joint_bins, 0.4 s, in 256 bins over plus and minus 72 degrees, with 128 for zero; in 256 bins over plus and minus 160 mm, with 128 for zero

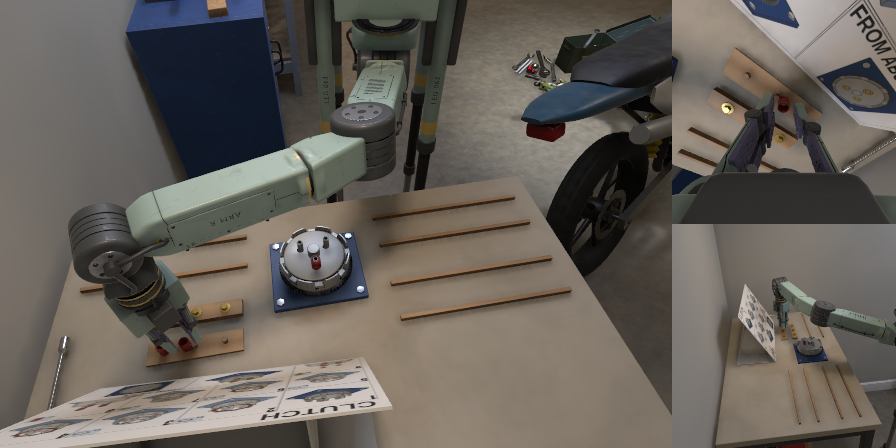R joints 0 104 95 58 76 94 72, 797 -318 53, 0 0 -100, 77 -64 0, 24. Torso joints 619. Base. Camera 1059 -29 661, -63 -7 -77, -7 100 -4

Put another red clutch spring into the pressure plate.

128 127 129 129 129 127 128 52 128 128 128 128
